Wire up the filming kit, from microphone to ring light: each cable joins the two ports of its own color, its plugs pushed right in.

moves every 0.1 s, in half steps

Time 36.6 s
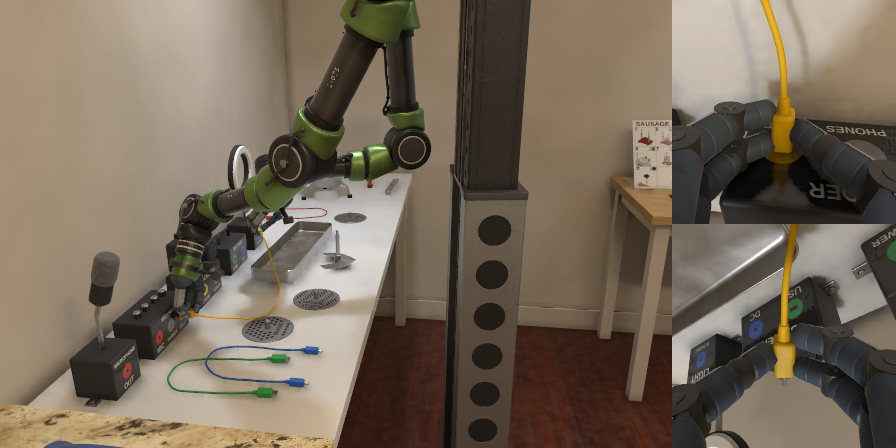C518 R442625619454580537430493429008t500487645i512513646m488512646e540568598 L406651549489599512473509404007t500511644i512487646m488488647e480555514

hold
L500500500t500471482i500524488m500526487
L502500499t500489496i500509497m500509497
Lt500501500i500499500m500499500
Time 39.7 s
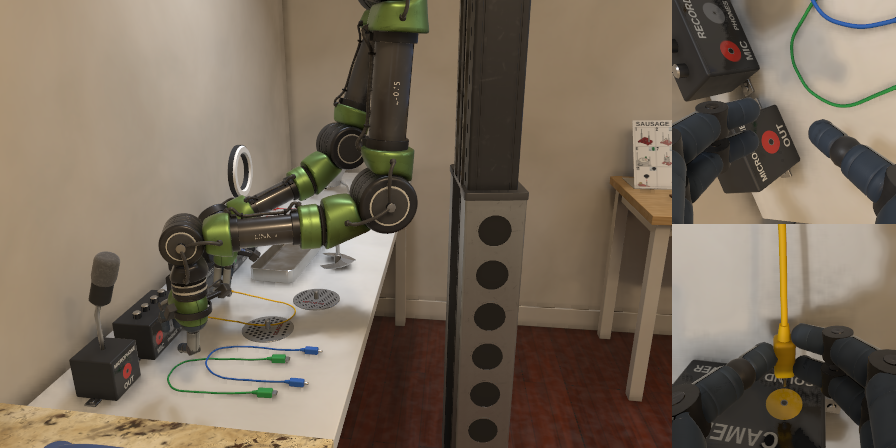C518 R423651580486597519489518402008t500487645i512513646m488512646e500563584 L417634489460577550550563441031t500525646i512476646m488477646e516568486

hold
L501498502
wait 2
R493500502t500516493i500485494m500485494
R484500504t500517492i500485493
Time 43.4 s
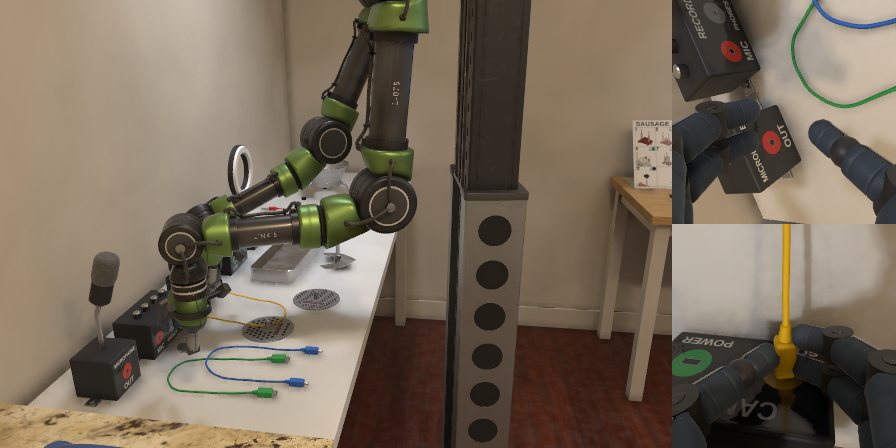C518 R414651582486597519489518402006t500489644i512513646m488512646e491559581 L417634489460577550549563441031t500525646i512476646m488477646e515568486

R502500499t500510496i500492497m500491497
Rt500499500i500501500m500501500
R504498499t500498500i500502500m500502500
R506496500t500498500i500503500m500503500 L500498500503494503500
R513490498t500497500i500504500m500504500 L496498499506488502500
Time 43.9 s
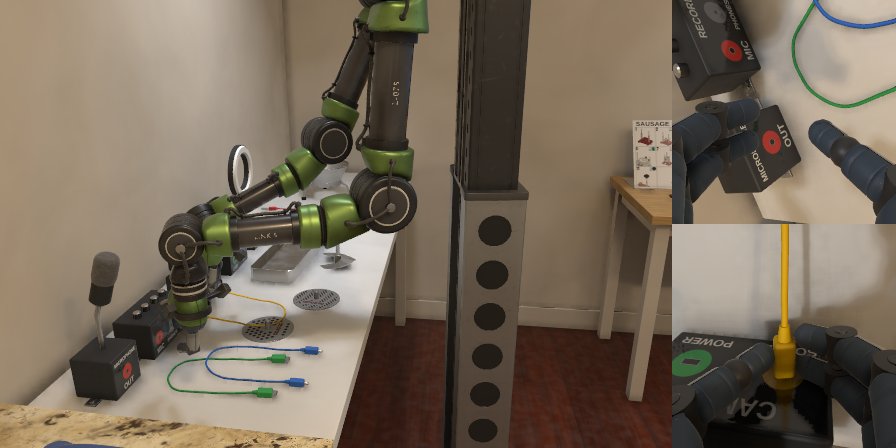C518 R414651581486597519489518402013t500485644i512516646m488515647e491559582 L417634489460577550550564442031t500525646i512476646m488477646e516568486

R523482494499502504500t500490500i500508500m500509500 L491494495512472503500
R532472489496504507500t500490501 L488492492516458503500
R542466483490508514500t500493501 L485490487522444504500
R548464479482514520500 L482490482526434503500
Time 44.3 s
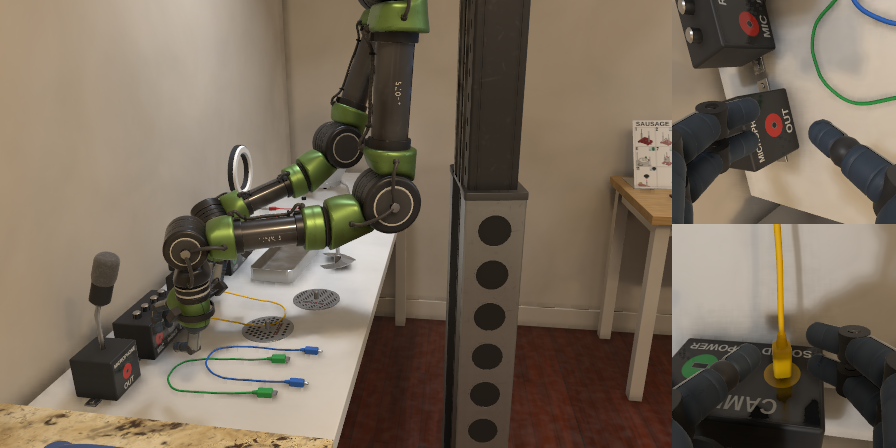C518 R418648580484597518487516402029t500476645i512522646m488522647e498562584 L415633488450573547558568456031t500525646i512476646m488477646e517568486

R547464474473520528500 L482490476529428502500
R543466469467528534500 L485490473531424501500
R537468465459534540500 L490490470532426499500
R532470463454540543500 L494492469532428497500
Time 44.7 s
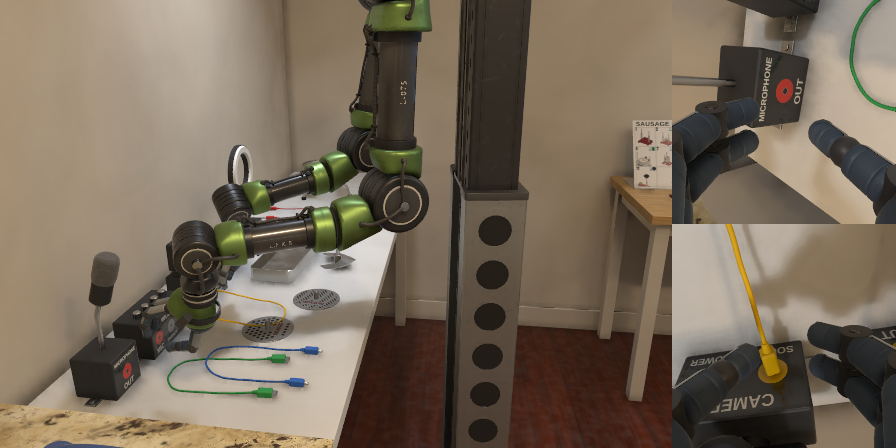C518 R425642574467594504471494405030t500476645i512523646m488523647e512567589 L412631483432565533568573496031t500525646i512476646m488477646e520568487

R525472464452546544500 L496492470531434494500
R520472466450550544500 L500494471529438494500
R517472470449554539500 L503496474527444493500
R516474475448556537500 L505498476525448493500
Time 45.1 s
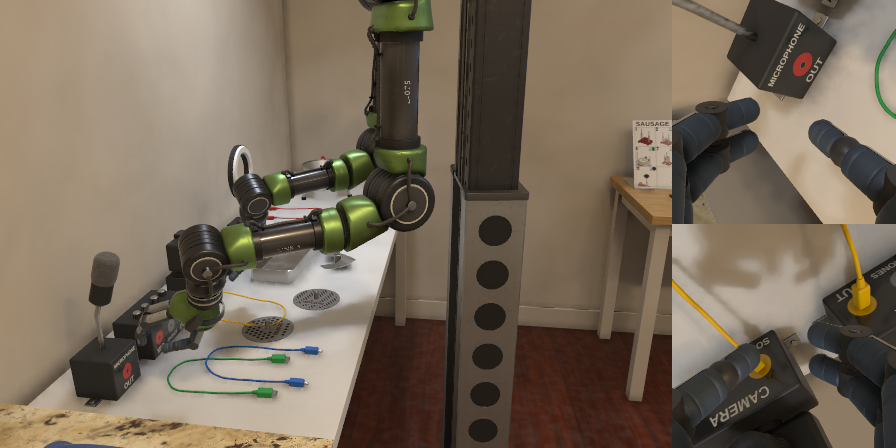C518 R427638568446584492452462421030t500476645i512523646m488523647e525568595 L411630478425564519566569530031t500525646i512476646m488477646e522568487

R514474479447558532500 L506498479523454494500
R515476486447560530500 L508498481523456494500
R515476490448562527500 L509500482521460494500
R518478495448564522500 L511500482521462494500
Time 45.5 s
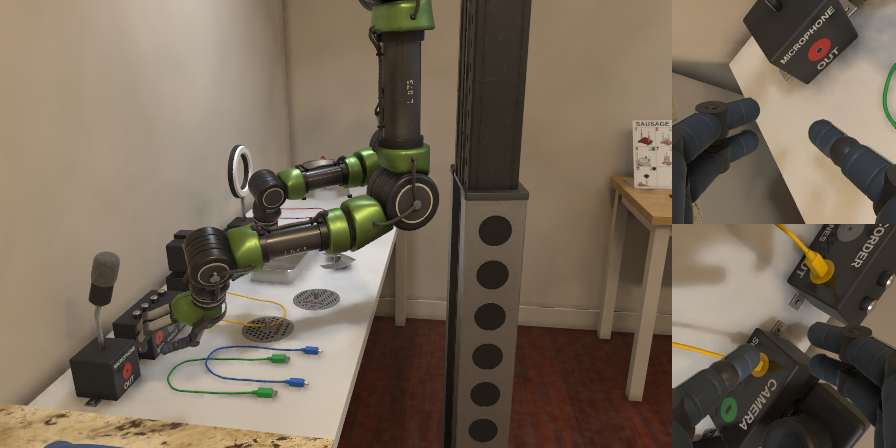C518 R429634566430571491440435453030t500476645i512523646m488523647e533568599 L412630475424565509559561552031t500525646i512476646m488477646e524568488

R520482497447566518500 L511502484521466494500
R523484500447566516500 L510500486519466493500
R524488503449566512500 L510500488519470493500
R526490505452562509500 L512500489517472492500
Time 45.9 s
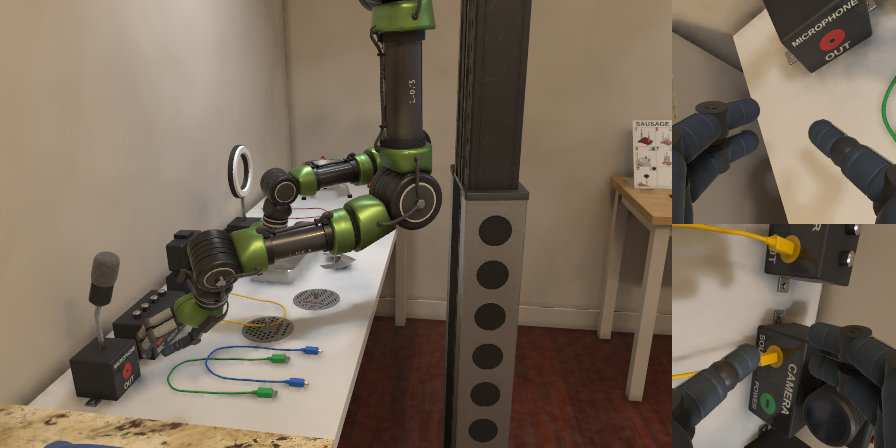C518 R431632566423563498437423494030t500476645i512523646m488523647e540568602 L413631473426567503551553568031t500525646i512476646m488477646e525568489

R521494506459552505500 L509500492514478496500
R517496505470538502500 L508500494509484496500
R512498503483522501500
hold
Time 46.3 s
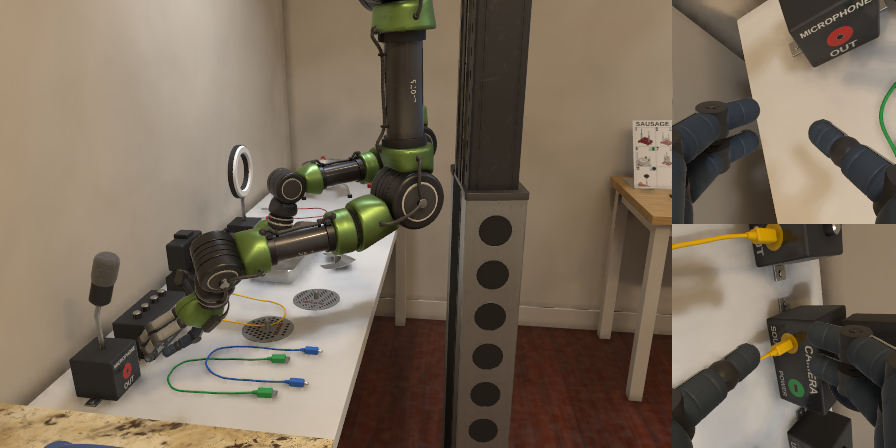C518 R434631567422563505439423519030t500476645i512523646m488523647e543567603 L414631472427568500546548575031t500525646i512476646m488477646e526568489

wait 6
R504498501
hold
hold
hold
R502500501 B496500501
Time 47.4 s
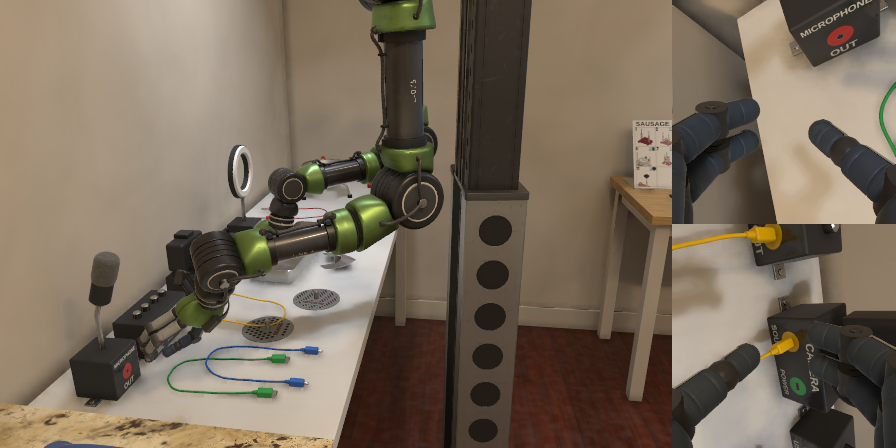C518 R434631567422562505440423520030t500476645i512523646m488523647e544567604 L414631472427568500545548575031t500525646i512476646m488477646e526568489

B484501504
B467502507
B453503510
B446503511
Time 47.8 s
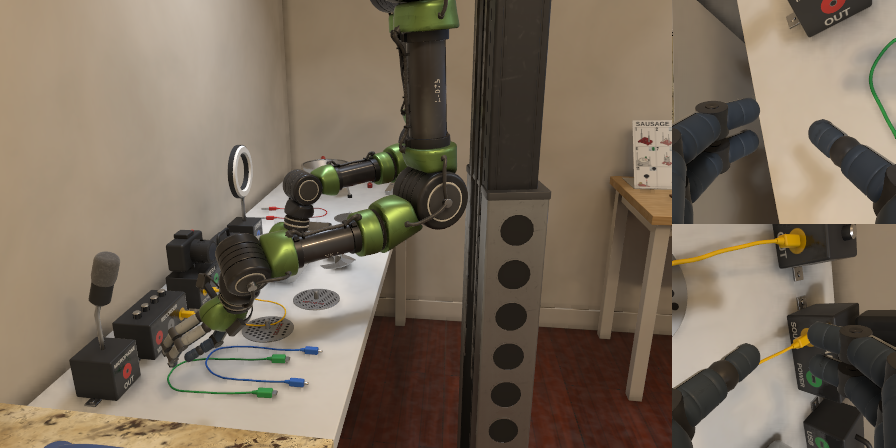C518 R447631563422563503439423519030t500476645i512523646m488523647e554567602 L429631467427569498544548576031t500525646i512476646m488477646e539568488

B448502511
B458502509
B475501506
hold
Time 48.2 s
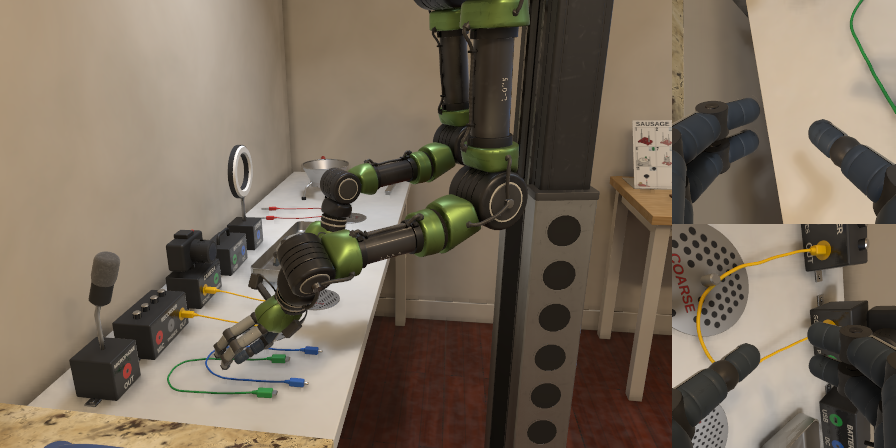C518 R464630558421562501440422517030t500476645i512523646m488523647e570567600 L449630462426568497542549577031t500525646i512476646m488477646e557568485

hold
hold
hold
hold
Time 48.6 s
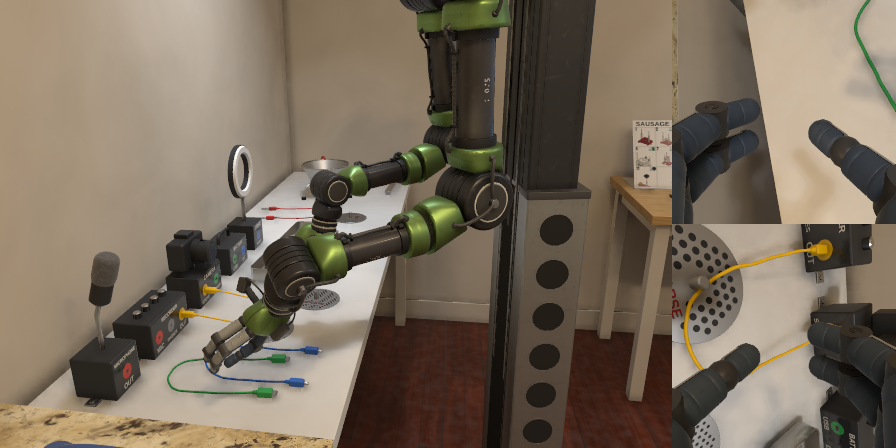C518 R460632559422563501438423518030t500476645i512523646m488523647e569567600 L444632463428569497542548577031t500525646i512476646m488477646e556568485

hold
hold
hold
hold
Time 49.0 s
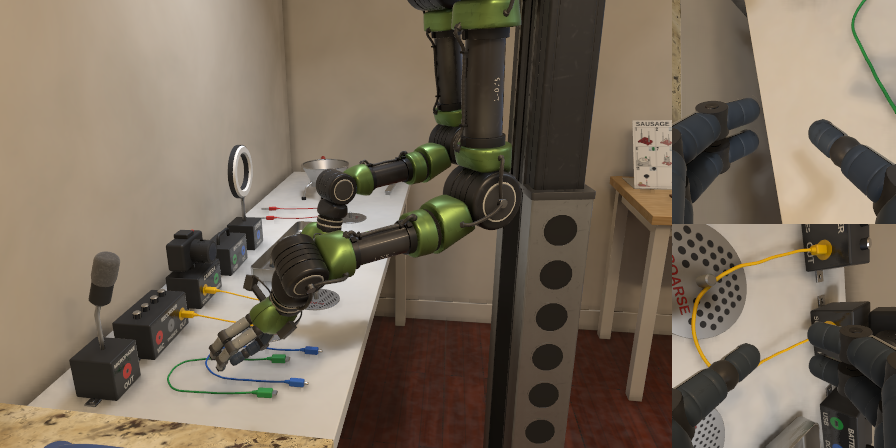C518 R462631559422562501439423518030t500476645i512523646m488523647e570567600 L447631463427568497542548577031t500525646i512476646m488477646e557568485

hold
hold
hold
hold
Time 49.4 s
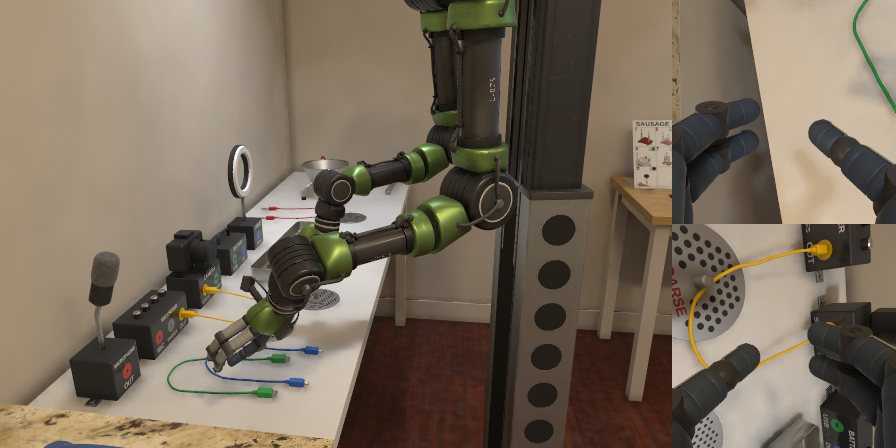C518 R461631559422562501439423518030t500476645i512523646m488523647e570567600 L446631463427568497542548577031t500525646i512476646m488477646e557568485

hold
R499496498496510501500 L500500500
R494494492488520499500 L498502501498500499500
R492492483478540498500 L495506503495502496500
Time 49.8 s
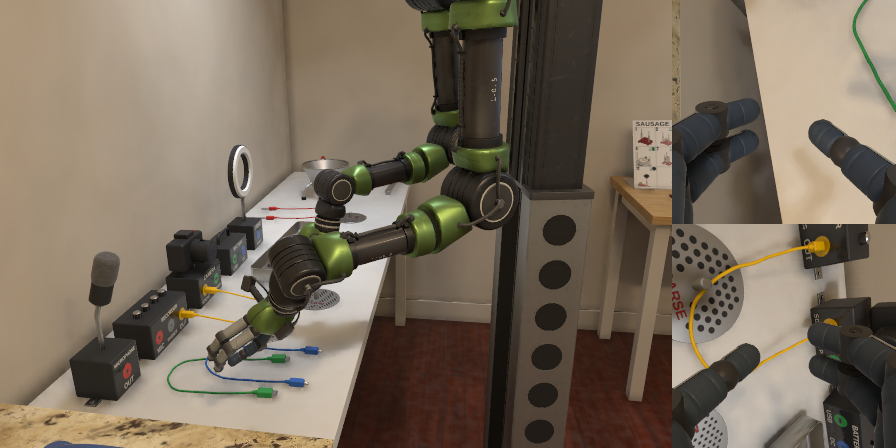C518 R461631558422563504440424523030t500476645i512523646m488523647e569567600 L446631463427569497542549577031t500525646i512476646m488477646e557568485

R491490474468556495500 L495508503493502496500
R496490465460570493500 L493510504491502495500
R502492459455574489500 L493510504491502495500
R510496453454576485500 L493510504489502495500
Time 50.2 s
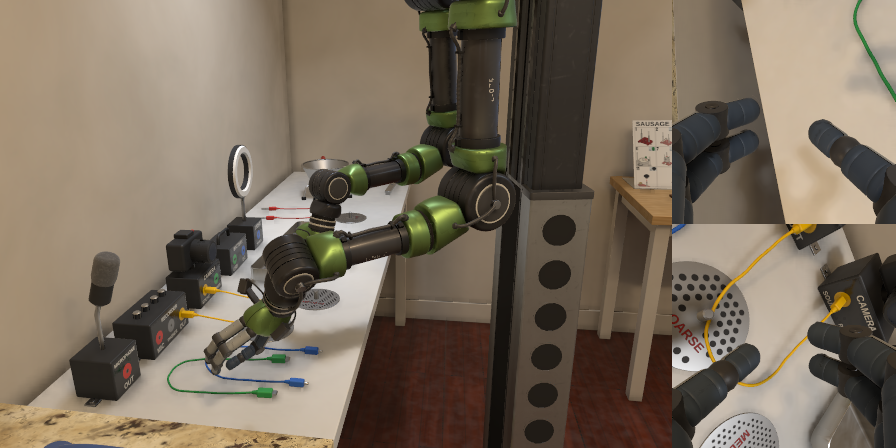C518 R460629553428568517451434557030t500476645i512523646m488523647e565568599 L444633463429570494544551574031t500525646i512476646m488477646e555568484

R517498449453576482500 L492510506489504495500
R524502440452574478500 L490510505488504497500
R530506434452572473500 L490510505487504496500
R536508425451570469500 L488510507487504496500
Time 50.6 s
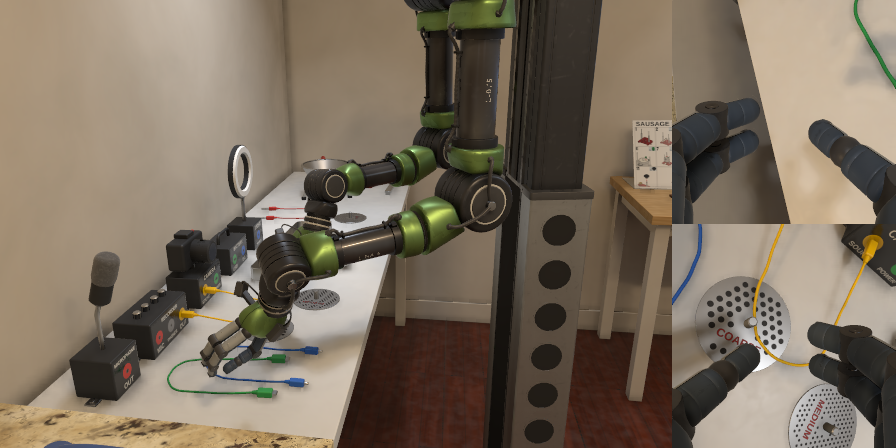C518 R464630544446580524474457586030t500476645i512523646m488523647e560568596 L443635464431571491547554570031t500525646i512476646m488477646e554568483

R542510421451570467500 L488512507485504496500
R546512413452568465500 L483512508485504496500
R550516408455566462500 L481512509481504494500
R550524406455560460500 L475510514476506495500
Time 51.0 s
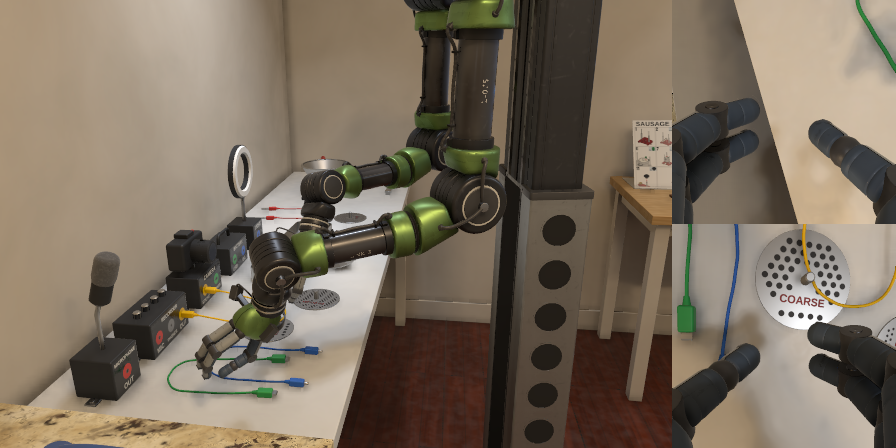C518 R470632533466592519498479598030t500476645i512523646m488523647e556568593 L440637464432572487550558565031t500525646i512476646m488477646e551568482

R549530410459554461500 L472510517474506495500
R539536430469540470500 L472508517476506497500
R526536455479526479500 L475506515478506498500
R515526477
